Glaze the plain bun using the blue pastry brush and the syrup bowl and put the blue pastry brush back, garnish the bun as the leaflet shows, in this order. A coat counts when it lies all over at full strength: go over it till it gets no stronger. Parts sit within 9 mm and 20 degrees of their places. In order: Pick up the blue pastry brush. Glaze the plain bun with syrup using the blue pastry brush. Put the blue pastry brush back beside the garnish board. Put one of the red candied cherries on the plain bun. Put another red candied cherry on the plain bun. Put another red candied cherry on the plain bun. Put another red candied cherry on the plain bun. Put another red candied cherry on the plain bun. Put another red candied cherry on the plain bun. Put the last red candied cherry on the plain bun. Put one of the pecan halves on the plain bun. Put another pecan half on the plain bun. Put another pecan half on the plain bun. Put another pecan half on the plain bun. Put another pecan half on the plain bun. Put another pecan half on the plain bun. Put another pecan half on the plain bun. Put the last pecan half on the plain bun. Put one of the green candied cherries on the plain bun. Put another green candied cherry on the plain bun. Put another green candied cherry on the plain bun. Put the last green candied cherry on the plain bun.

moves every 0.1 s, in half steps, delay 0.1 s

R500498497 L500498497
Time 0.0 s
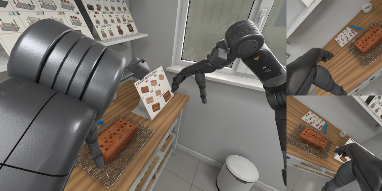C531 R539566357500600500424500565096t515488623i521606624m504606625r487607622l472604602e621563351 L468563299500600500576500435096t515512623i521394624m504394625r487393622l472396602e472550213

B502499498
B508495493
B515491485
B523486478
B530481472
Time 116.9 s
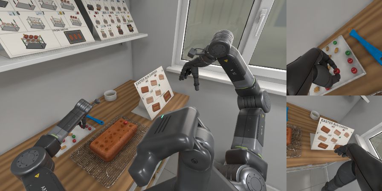C531 R553575399500600500462500593096t515488623i521606624m504606625r487607622l472604602e615583371 L404653408500600501585501447005t515468624i515439625m507456567r490459559l479460553e409611316

L601442491e526466523
L605452489m500499498r499499499l500499499e530474528
L607458488e534478531
L609474487e537482533
L610480489
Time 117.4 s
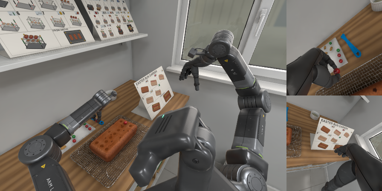C531 R553575399500600500462500593096t515488623i521606624m504606625r487607622l472604602e615583371 L431639405499600501585501448006t515468624i515439625m507456563r490458557l478459551e416603322

L612486490
L613496487e555482538
L601510489e550470527
L579518490e546470523
L545526492e526486512
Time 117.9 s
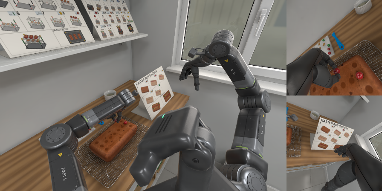C531 R553575399500600500462500593096t515488623i521606624m504606625r487607622l472604602e615583371 L460638403499600501585501447006t515468624i515439625m507455563r490458557l478458551e428597331

L514524496
L501516497
hold
hold
hold
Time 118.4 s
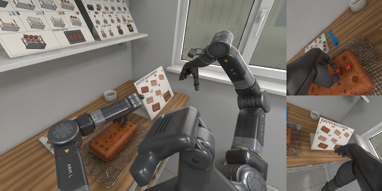C531 R553575400500600500462500593096t515488623i521606624m504606625r487607622l472604602e615583371 L466643402500600500585500448006t515468624i515439625m507455563r490458557l478458551e431596333

L497508497499500498500
L495518498
L495518498
L498510496
hold
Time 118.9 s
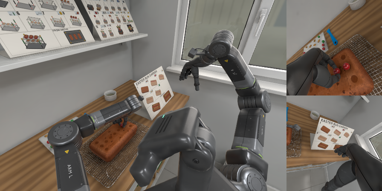C531 R553575399500600500462500593096t515488623i521606624m504606625r487607622l472604602e615583371 L466646402500600500585500448006t515468624i515439625m507455563r490458557l478458551e431598333

L499500498
hold
hold
hold
hold
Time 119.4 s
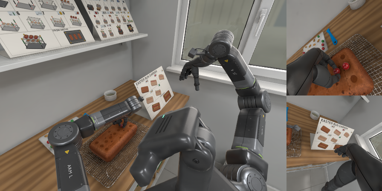C531 R553575399500600500462500593096t515488623i521606624m504606625r487607622l472604602e615583371 L466647402500600500585500448006t515468624i515439625m507455563r490458557l478458551e431599333

hold
L498498496
hold
L498498496
hold
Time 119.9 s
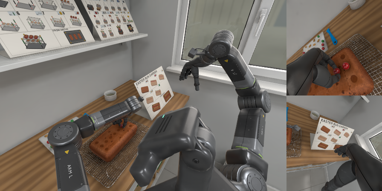C531 R553575399500600500462500593096t515488623i521606624m504606625r487607622l472604602e615583371 L466647402500600500585500447006t515468624i515439625m507455563r490458557l478458551e430599333

hold
L498496496t501495499i501505499
Lt500499500i500501500
Lt500501500i500499500
L499496498t500502500i500499500
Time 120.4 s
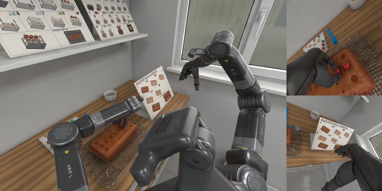C531 R553575399500600500462500593096t515488623i521606624m504606625r487607622l472604602e615583371 L465646402500600500585500448007t515468624i515438625m507455563r490458557l478458551e430599333

L499494498t500502500i500498500
L499490498t500503500i500497500
L499480498t500508500i500491500m500500503r500502502l500501501
L496468495t500511500i499489500m500501506r500502506l501503503
L472458491m499500507l501502505
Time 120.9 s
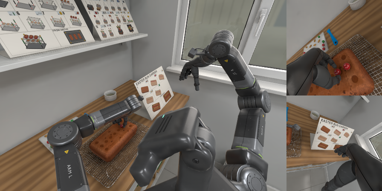C531 R553575399500600500462500593096t515488623i521606624m504606625r487607622l472604602e615583371 L465645402500600500585500448014t515473624i515433625m507455564r490458557l478459552e431598333

L441456487i500495500m499500506l500501503
L415470482t500502500m500500505r500500502l500500502e450484459
L400488480r500500502l500500502
L393496479m500500502
L395498478m500500501r500500502l501500502
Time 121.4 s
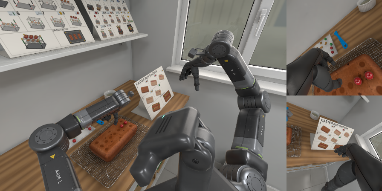C531 R553575399500600500462500593096t515488623i521606624m504606625r487607622l472604602e615584372 L449637399500600500585500448027t515482624i515424625m507456573r490460563l478461557e421594324

L395498478r500500502e448506445
L396498480l500500502
L393498479
L395502478l500500501
L396502480
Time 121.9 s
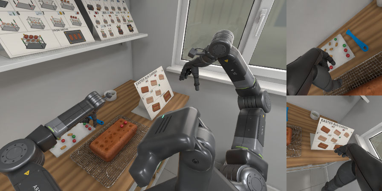C531 R553575399500600500462500593096t515488623i521606624m504606625r487607622l472604602e615583371 L422637394501600500585499447027t515482624i515424625m507456574r490460566l478461559e407597310

L396506480e472508453
L410530482
L426556483
L454582491501500502500
L478586495
